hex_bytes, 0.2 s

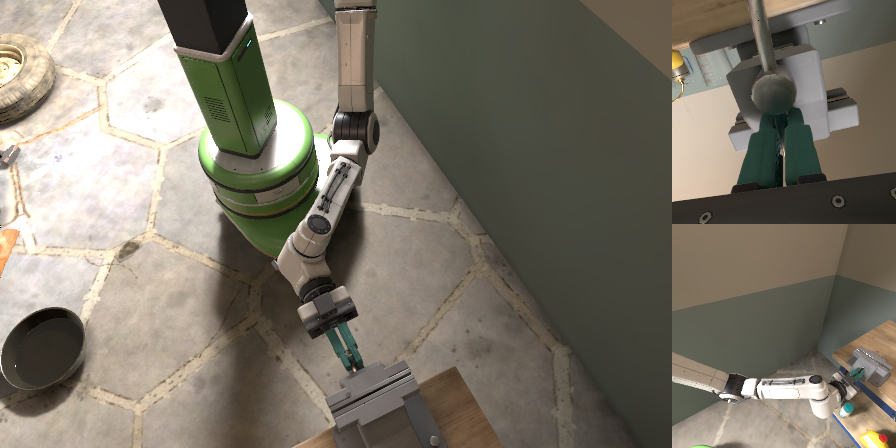R -50 925 284, 43 0 -90, 90 -7 43, 10. Camera 1906, -7 85 51, 100 8 0

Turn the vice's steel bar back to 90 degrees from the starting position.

8058127F87FC7EF780FF9
